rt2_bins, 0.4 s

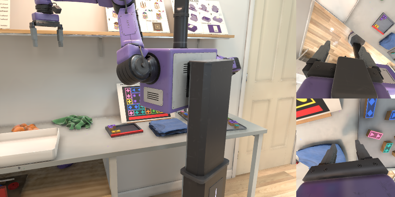R 359 -433 88, 0 1 -100, -43 -90 -1, 59. L 442 408 539, 0 0 -100, 0 -100 0, 94. Base. Camera -539 753 526, 70 -67 -23, -69 -72 0

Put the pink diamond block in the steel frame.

0 166 68 126 127 128 125 96 128 128 128 128 128 128 0 128 128 128
